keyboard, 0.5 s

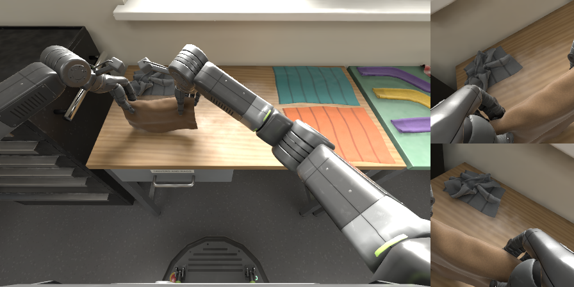R -112 459 455, -20 97 -14, 0 14 99, 23, tips 14 26 125, 21 64 125, 4 65 125, -12 59 122, -28 61 109. L -275 459 456, 21 97 -14, -1 -14 -99, 13, tips 15 -32 125, 20 -60 126, 4 -61 125, -12 -54 122, -28 -56 109. Base. Head 0 52. Camera 1336, 0 83 56, 100 0 0

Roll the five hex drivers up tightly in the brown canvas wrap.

R> a39 r3 w13 k1 x3 L> a38 r2 w13 k1 x2
